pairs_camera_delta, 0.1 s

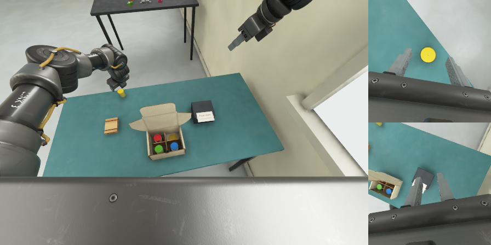R 186 -285 497, -36 12 93, 70 -62 35, 30. L -398 -222 825, -44 11 89, 62 -68 39, 70. Base. Head 0 60. Camera 715, 0 -50 -87

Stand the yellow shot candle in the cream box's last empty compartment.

R: position x=+0 y=+0 z=+1 | L: position x=-6 y=+6 z=+23 rotation rx=+0.0 ry=-0.4 rz=+0.2 | base forward=+0 left=+0 turn_left=+0.0
